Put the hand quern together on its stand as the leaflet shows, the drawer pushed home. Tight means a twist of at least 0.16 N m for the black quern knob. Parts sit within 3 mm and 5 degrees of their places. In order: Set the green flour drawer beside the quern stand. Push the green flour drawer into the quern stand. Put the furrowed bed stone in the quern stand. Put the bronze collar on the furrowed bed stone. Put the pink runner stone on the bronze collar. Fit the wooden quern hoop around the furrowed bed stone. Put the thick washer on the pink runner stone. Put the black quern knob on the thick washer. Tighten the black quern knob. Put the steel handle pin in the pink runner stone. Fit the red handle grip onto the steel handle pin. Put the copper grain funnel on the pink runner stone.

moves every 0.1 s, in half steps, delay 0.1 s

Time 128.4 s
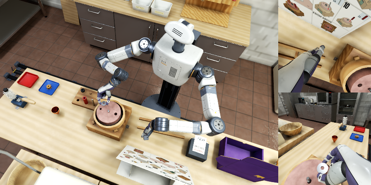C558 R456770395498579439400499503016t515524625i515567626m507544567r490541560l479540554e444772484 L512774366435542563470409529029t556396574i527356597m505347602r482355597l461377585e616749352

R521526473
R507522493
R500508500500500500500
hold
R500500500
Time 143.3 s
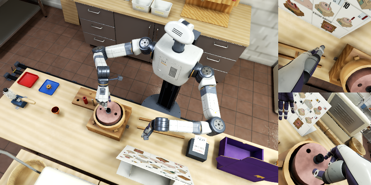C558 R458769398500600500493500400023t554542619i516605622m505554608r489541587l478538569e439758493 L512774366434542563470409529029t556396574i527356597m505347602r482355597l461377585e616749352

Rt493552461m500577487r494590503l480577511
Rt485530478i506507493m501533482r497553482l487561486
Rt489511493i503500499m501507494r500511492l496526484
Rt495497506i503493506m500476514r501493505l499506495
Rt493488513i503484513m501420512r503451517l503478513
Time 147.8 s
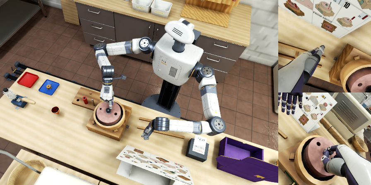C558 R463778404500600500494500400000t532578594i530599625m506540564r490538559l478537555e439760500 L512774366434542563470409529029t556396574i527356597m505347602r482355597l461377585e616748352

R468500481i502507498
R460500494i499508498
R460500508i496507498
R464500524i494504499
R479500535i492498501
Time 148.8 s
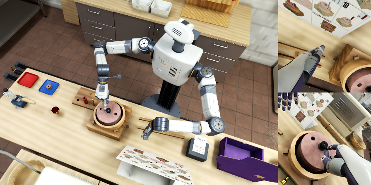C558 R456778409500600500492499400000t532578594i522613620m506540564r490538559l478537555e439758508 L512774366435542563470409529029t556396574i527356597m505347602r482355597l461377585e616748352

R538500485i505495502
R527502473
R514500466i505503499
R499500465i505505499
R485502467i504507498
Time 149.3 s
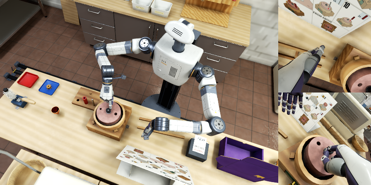C558 R463778405500600500494500400000t532578594i528599624m506540564r490538559l478537555e439761501 L512773367434542563470409529029t556396574i527356597m505347602r482355597l461377585e616748352

R472500474i502508498
R469500486i499509498e497490497
R476500493i496509497e497492503
Ri494506498
Ri494503499
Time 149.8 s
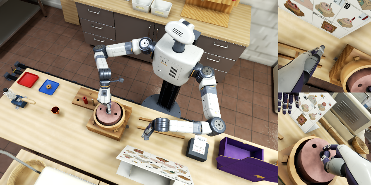C558 R459778400500600500495500400000t532578594i534613620m506540564r490538559l478537555e439760499 L512774366434542563470409529029t556396574i527356597m505347602r482355597l461377585e616749352

Ri496500500
Ri496499501
R496500501
R489500506i497497501
R480500511i498496502
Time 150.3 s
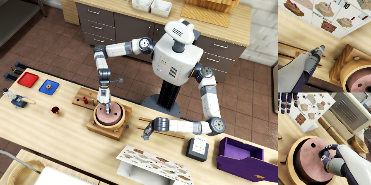C558 R458778400500600500494500400000t532578594i528617619m506540564r490538559l478537555e439760499 L512774366434542563470409529029t556396574i527356597m505347602r482355597l461377585e616748352

R479500518i499495502
R486500525i500494502
R496500530i500493503
R505500531i501493503
R517500528i501493503
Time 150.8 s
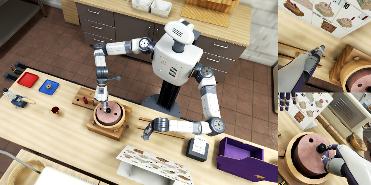C558 R454778405500600500493500400000t532578594i526614620m506540564r490538559l478537555e439758506 L512774366435542563470409529029t556396574i527356597m505347602r482355597l461377585e616749352

R528500520i502492503
R534500509
R535500496
R528500486i502502499
R521500479
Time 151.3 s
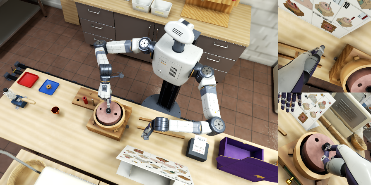C558 R460778408500600500493500400000t532578594i527603624m506540564r490538559l478537555e439759506 L512774366434542563470409529029t556396574i527356597m505347602r482355597l461377585e616749352

R513502473i502504499
R504502467i502508498
R502500470i501509498
R503496477i499508497
R504488484i498507497
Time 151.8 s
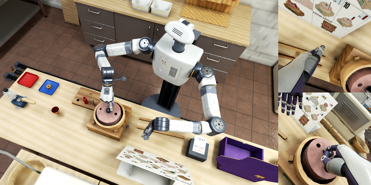C558 R463778402500600500494500400000t532578594i530608623m506540564r490538559l478537555e439760499 L512774366434542563470409529029t556396574i527356597m505347602r482355597l461377585e616749352

R507480490
R509470494i500501500
R504466499i500499501
R500474500i500498501
hold
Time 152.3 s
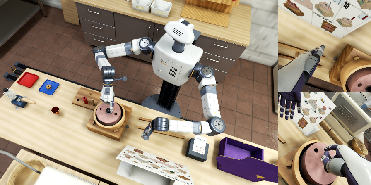C558 R464771400500600500493500400000t532578594i529611621m506540564r490538559l478537555e439758495 L512774366434542563470409529029t556396574i527356597m505347602r482355597l461377585e616748352

R500498500
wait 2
Rt500495507i498500500
Rt498476522i494499501m500501503r500500501
Rt490439532i490497502m500501505r500500502l501501501
Rt488429524i491496502m500502508r500502505l501501503
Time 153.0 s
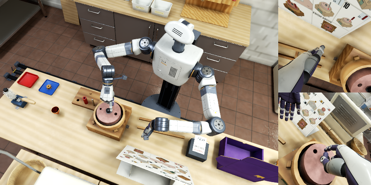C558 R464771400500600500493500400006t530554617i523609622m506541567r490538560l478538555e439758494 L512774366434542563470409529029t556396574i527356597m505347602r482355597l461377585e616749352

Rt485435507i492496501m501502507r500501504
Rt490461496l501500502
Ri498499500m500501502r500501502l501500501
Rm500501501l501500501
hold
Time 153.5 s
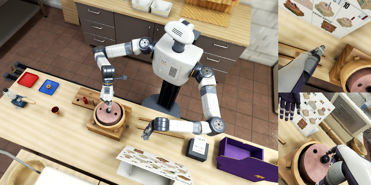C558 R464771400500600500493500400070t515489623i515605624m506543574r490539564l479538558e439758494 L512774366434542563470409529029t556396574i527356597m505347602r482355597l461377585e616749352

Rr500501501l500501501
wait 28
R500500500500498500500t500501501i500498501
R500500497500490500500t500512502i500482502
R499500493500478500500
R496502487500460500500t500514501
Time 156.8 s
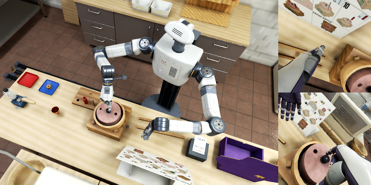C558 R464771400500600500498500400061t515493624i515594626m506544574r490540566l479539559e439758494 L512774366434542563470409529029t556396574i527356597m505347602r482355597l461377585e616749352

R496502484500444500500t500508500i500491500
R496502479500430500500i500489500
R494502475500418500500t500503498i500489500
R493502473499412499500t500509499i500496499
R493500473499410499500t500511500i500495500
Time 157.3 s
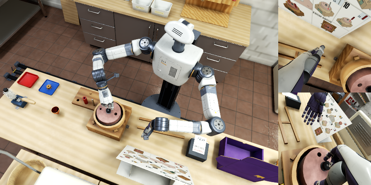C558 R463771395500600500552500415040t515505624i515577626m506544574r490540566l479539559e440760484 L512774366434542563470409529029t556396574i527356597m505347602r482355597l461377585e616748352

R494502475500412500500t500512500i500497500
R496502476499418501500t500504500i500494499
R496506479499428501500t501521496i503477494m500500498r500500498l500500498
R496512484500444500500t500503500i500501500m499500500r500500501l500500501
R497522491501468501500t501511498i501494499m500500499r500501500l501500500
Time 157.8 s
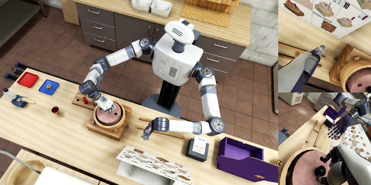C558 R462773389501600500596499473010t516527623i517561623m506544573r490540565l478539558e446757464 L512774366434542563470409529029t556396574i527356597m505347602r482355597l461377585e616748352

R497528497500486503500t499494502i498512503m500500501r500500501l500500501
R497522500t499495501i499507501
Rt499492502
Rt499496501
R500502497t500499500
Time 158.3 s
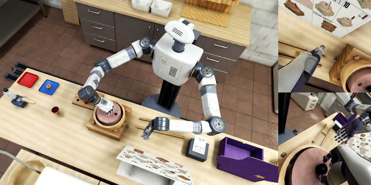C558 R461777388500600500598500480024t515520625i515573625m506544574r490540566l478539559e447758463 L512774366435542563470409529029t556396574i527356597m505347602r482355597l461377585e616749352

Rt500508500i500496500
hold
Ri500496500
Rt500500499i499496500
Ri499496500
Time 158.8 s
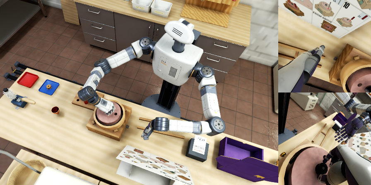C558 R461777388500600500598500479018t515523625i515569625m506544574r490540566l478539559e447758463 L512774366435542563470409529029t556396574i527356597m505347602r482355597l461377585e616748352

Ri500495500
Ri500495500
Ri501494500
Rt501506499i501495498
Rt501514497i502488496m500500497r500500498l501500498
Rt502521495i503482493r500500497
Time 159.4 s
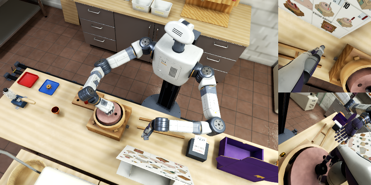C558 R462777388500600500598500479016t515522624i515564625m506544573r490540565l479539558e447759463 L512774366434542563470409529029t556396574i527356597m505347602r482355597l461377585e616749352

Rt502521495i503481494m500500497r500500497l501501497
Rt502521495i503481493m500500497r500500497
R501498501500504500500t503522494i504479492m500500497r500500497l501500498
R501498501500510500500m500500497r500500497l500500498
R500500503500522500500m500500497r500500497l500500498
